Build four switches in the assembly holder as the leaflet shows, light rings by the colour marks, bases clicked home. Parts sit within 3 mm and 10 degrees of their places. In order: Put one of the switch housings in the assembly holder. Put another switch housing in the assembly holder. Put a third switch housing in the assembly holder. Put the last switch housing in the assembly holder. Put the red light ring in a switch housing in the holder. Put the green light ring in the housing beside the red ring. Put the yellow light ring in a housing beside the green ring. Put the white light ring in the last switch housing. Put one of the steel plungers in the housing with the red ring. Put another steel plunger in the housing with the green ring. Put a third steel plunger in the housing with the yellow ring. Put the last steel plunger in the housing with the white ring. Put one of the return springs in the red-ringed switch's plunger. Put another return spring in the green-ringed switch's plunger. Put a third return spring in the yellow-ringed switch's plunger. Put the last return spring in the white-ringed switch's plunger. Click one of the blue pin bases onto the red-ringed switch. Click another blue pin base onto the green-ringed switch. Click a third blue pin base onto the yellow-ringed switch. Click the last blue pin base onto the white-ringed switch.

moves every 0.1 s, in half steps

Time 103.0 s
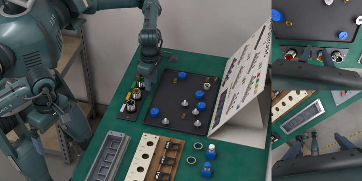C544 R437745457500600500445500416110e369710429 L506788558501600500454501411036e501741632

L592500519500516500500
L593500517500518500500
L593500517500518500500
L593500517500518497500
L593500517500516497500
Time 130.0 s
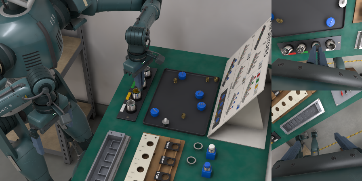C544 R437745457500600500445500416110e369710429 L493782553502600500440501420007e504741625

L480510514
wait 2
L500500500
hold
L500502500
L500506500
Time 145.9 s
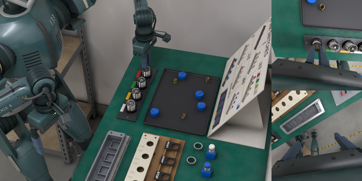C544 R437745457500600500445500416110e369710429 L499787586501600500457501410013e483727659

L501508498
L501510498
L500510500
L500512500
L500512500
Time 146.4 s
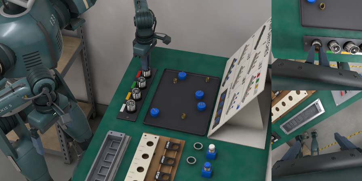C544 R437745457500600500445500416110e369710429 L499790586501600500457501410013e484728659

L500508500
hold
hold
hold
L500500500500500500507
hold
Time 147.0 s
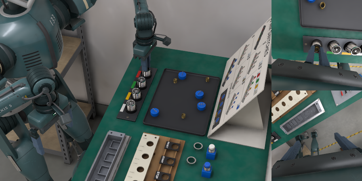C544 R437745457500600500445500416110e369710429 L499791586501600500457501410019e484728659

hold
hold
L502494501
L504484501
L515482497500500500504
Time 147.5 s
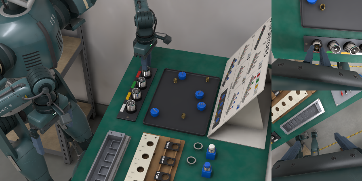C544 R437745457500600500445500416110e369710429 L500789586501600500457501410022e483728659

L535490493
L558498492
L577500487
L590500485
L595500485
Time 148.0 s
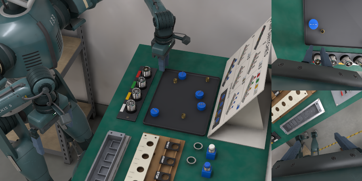C544 R437745457500600500445500416110e369710429 L516788583501600500457500410024e489731653

L597500486e535514456
L597500486e536510452
L598500484e535508451
L598500484
L593500488
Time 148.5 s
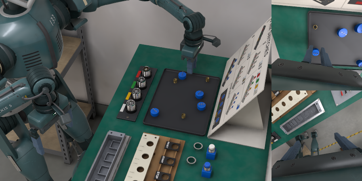C544 R437745457500600500445500416110e369710429 L545788578500600500457500410024e499735640

L584504488
L566510491
L545518494
L525518498
hold
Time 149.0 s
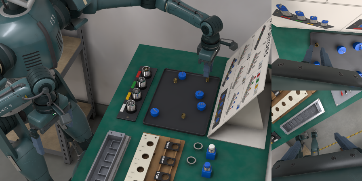C544 R437745457500600500445500416110e369710429 L558791576500600500457500410024e504737629

L501502498
hold
hold
L500510500
L502520501
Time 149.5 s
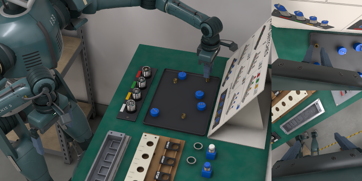C544 R437745457500600500445500416110e370710429 L558792576501600500457500410024e504737629

L500526500
L500528500
L500524500
L500516500
hold
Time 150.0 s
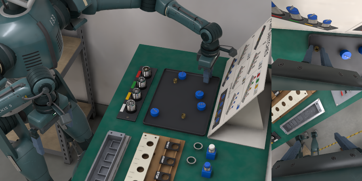C544 R437745457500600500445500416110e370710429 L558798576501600500457500410024e503740628

hold
L500500500500500500487
hold
hold
hold
L500498500
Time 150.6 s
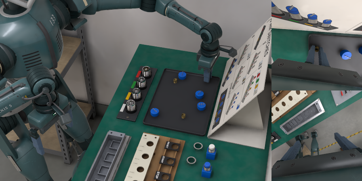C544 R437745457500600500445500416110e369710429 L558798576501600500457500410013e503740628

L497484500
L493468499
L479450497
L461442496
L440456493
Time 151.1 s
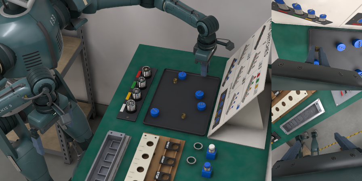C544 R437745457500600500445500416110e370710429 L554789576501600500457500410013e502737632

L424478493
L414494492
L410498491e482492532
L409500490e482488532
L409502490
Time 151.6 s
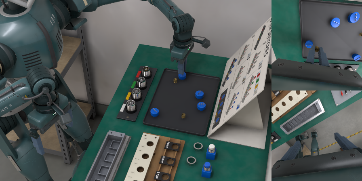C544 R437745457500600500445500416110e370710429 L531786574502600500457501410013e498734641

L409502490
L409502490
L410500491
L411500489
L420500492
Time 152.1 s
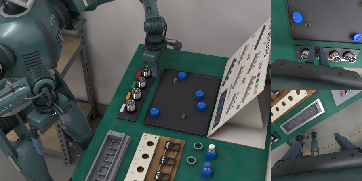C544 R437745457500600500445500416110e369710429 L506786571502600500457501410013e495734646

L431502494
L453506496
L471510496
L486508498
hold
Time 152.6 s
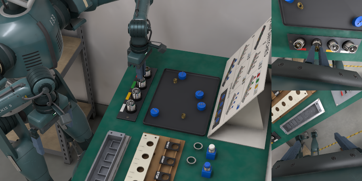C544 R437745457500600500445500416110e369710429 L495787570501600500457501410013e495735645

hold
hold
L501502498
L501506498
L500510500
L500512500
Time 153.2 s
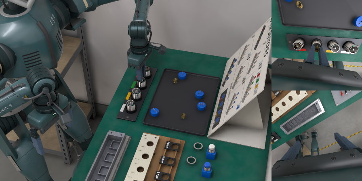C544 R437745457500600500445500416110e369710429 L495789570501600500457501410013e495736645

L500510500
L500510500
L500508500
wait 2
L500500500
hold
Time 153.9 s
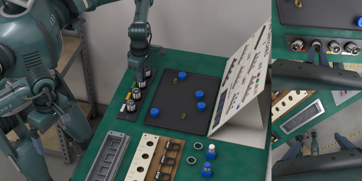C544 R437745457500600500445500416110e369710429 L495791570501600500457501410013e495736645

L500500500500500500507
hold
hold
hold
L502494501500498500500
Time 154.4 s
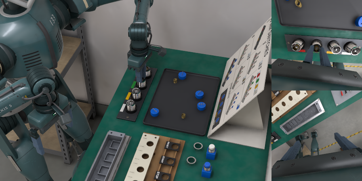C544 R437745457500600500445500416110e369710429 L495791570501600500457501410020e495736645

L504484501500496500500
L514482502500488500504
L527490505500476500500
L547498509500468500500
L567500511500466500500
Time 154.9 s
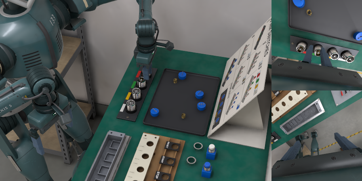C544 R437745457500600500445500416110e369710429 L503788571501600500476501403024e494735646

L580500514500464500500
L585500515500464500500
L580502514500464500500
L572504512500466500500
L556510509501468498500
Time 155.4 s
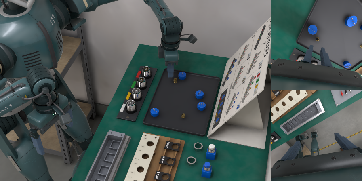C544 R437745457500600500445500416110e369710429 L524789575500600501509501400024e495735645

L537516506501474498500e505498494
L519516503500482500500
L506508502
hold
hold
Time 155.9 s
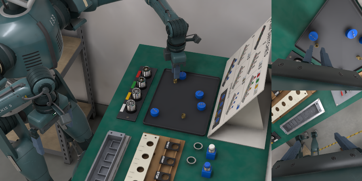C544 R437745457500600500445500416110e369710429 L527791575500600501520501402024e496735644

L500500500
L500506500
L500514500
L500524500
L500528500500500497500
L500526500
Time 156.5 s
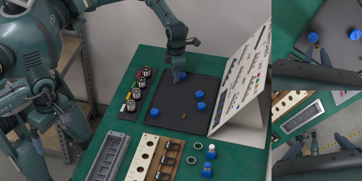C544 R437745457500600500445500416110e370710429 L527796575501600501520501402024e496736644

L500518500500500500500
L500512500
hold
hold
L500500500500500500487
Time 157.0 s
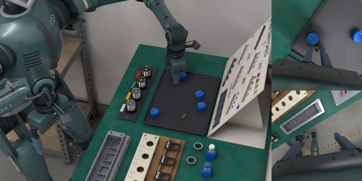C544 R437745457500600500445500416110e370710429 L527799576501600501520501402024e496737643

hold
hold
hold
L500498500
L498484499
L495468496
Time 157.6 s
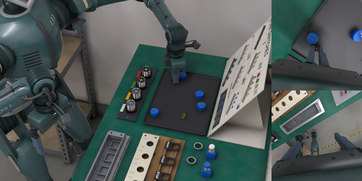C544 R437745457500600500445500416110e370710429 L527797575501600501520501402013e496737644

L482450490
L466442481
L448456471
L435478462
L428492458
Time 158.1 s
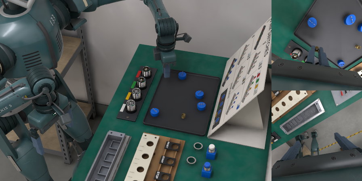C544 R437745457500600500445500416110e370710429 L516786569501600501520501402013e497736642

L425498456
L422502456
L423502457
L432500462e517512462
L444500467e516508463
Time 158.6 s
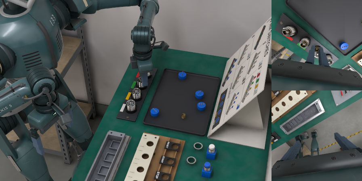C544 R437745457500600500445500416110e370710429 L496786558501600501519501402013e502739632

L462506477e511508472
L475510486
L490506494
hold
L500502500
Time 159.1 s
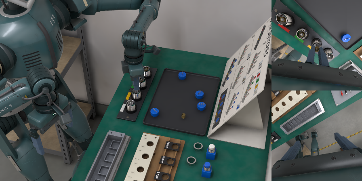C544 R437745457500600500445500416110e370710429 L490787555501600501520501402013e503741628

hold
L500500500
hold
L500502500
L500506500
L500510500
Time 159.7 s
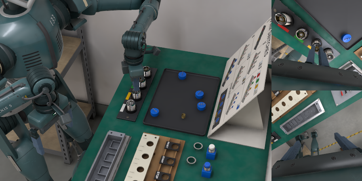C544 R437745457500600500445500416110e370710429 L490788555501600501519501402013e503741628

L500512500
L500512500
L500510500
L500508500
hold
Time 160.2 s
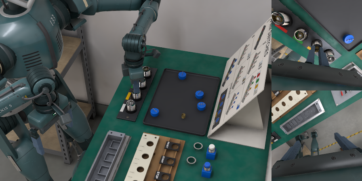C544 R437745457500600500445500416110e370710429 L490791555501600501519501402013e503742628

hold
hold
L500500500500500500507
hold
hold
hold
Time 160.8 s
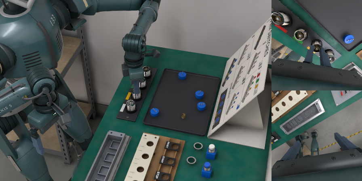C544 R437745457500600500445500416110e370710429 L490791555501600501519501402020e503743628

L503494500
L504484498
L515482492500500500504
L530490481
L550496469500502500500
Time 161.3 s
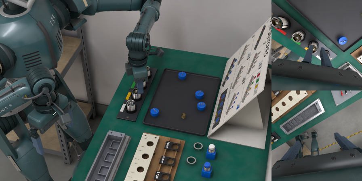C544 R437745457500600500445500416110e370710429 L495788552501600501519501402024e504742626

L568500458500504500500
L579500452500504500500
L584500449500506500500
L587500448498506499500e513492448
L587500448498506499500
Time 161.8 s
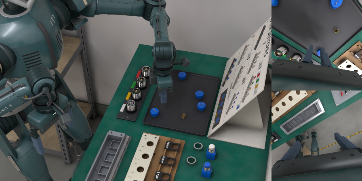C544 R437745457500600500445500416110e370710429 L517788538500600501515501401024e507741614

L582500452
L573504455500504497500
L557510465
L538516477
L522516487
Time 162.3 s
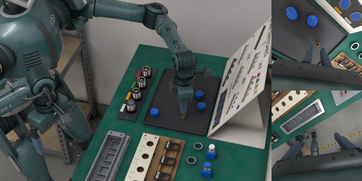C544 R437745457500600500445500416110e370710429 L532790529501600501512501401024e508741600

L510510495
hold
hold
hold
L500510500
L500520500500502500500
